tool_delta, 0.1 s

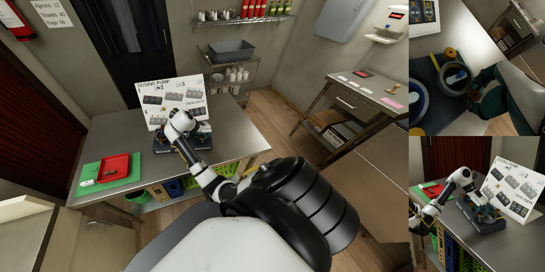R -13 576 475, 0 100 0, 79 0 62, 22, tips 16 27 124, 24 64 125, 7 65 125, -10 43 55, -22 42 51. Base. Head -40 50. Camera 682, 0 77 64, 100 0 0

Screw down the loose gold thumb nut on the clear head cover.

R499501501500500445509t499495500i500506500m500506500r500499502l500499501 B500500500
